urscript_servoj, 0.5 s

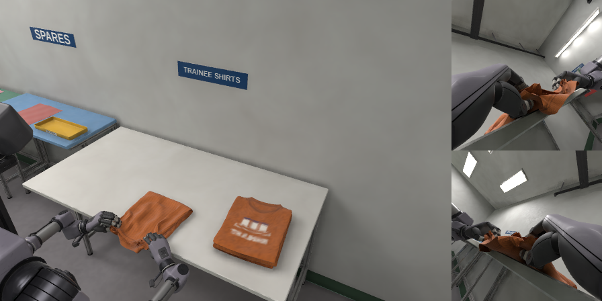R joints 14 9 72 121 -66 -104, 547 -78 823, 47 82 -32, 16 27 95, 4, tips 17 40 122, 22 60 126, 5 59 125, -12 56 123, -30 54 110. L joints 21 11 61 122 -75 -103, 556 95 823, 38 -87 -32, -13 29 -95, 5, tips 16 -40 122, 22 -60 126, 5 -59 125, -12 -56 123, -29 -54 109. Torso joints 397. Base. Camera -204 -763 1900, 78 34 -53, 41 -91 2
servoj([0.2391, 0.1610, 1.2521, 2.1204, -1.1578, -1.8069]) # right
rq_move(243) # right
set_thumb([0.017, 0.040, 0.122]) # right
set_index([0.022, 0.060, 0.126]) # right
set_middle([0.005, 0.059, 0.125]) # right
set_ring([-0.012, 0.056, 0.123]) # right
set_little([-0.030, 0.054, 0.110]) # right
servoj([0.3607, 0.1951, 1.0677, 2.1310, -1.3177, -1.8050]) # left
rq_move(243) # left
set_thumb([0.016, -0.040, 0.122]) # left
set_index([0.022, -0.060, 0.126]) # left
set_middle([0.005, -0.059, 0.125]) # left
set_ring([-0.012, -0.056, 0.123]) # left
set_little([-0.029, -0.054, 0.109]) # left
set_torso([0.397])
set_base([0.000, 0.000, 0.0000])

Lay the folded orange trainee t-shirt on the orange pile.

servoj([0.2162, 0.1661, 1.3452, 2.0903, -1.0968, -1.6560]) # right
rq_move(255) # right
set_thumb([0.019, 0.064, 0.111]) # right
set_index([0.020, 0.042, 0.119]) # right
set_middle([0.005, 0.051, 0.121]) # right
set_ring([-0.012, 0.053, 0.122]) # right
servoj([0.3291, 0.2036, 1.1772, 2.1159, -1.2512, -1.6514]) # left
rq_move(255) # left
set_thumb([0.019, -0.064, 0.111]) # left
set_index([0.020, -0.042, 0.119]) # left
set_middle([0.005, -0.049, 0.121]) # left
set_ring([-0.011, -0.049, 0.120]) # left
set_little([-0.030, -0.054, 0.109]) # left
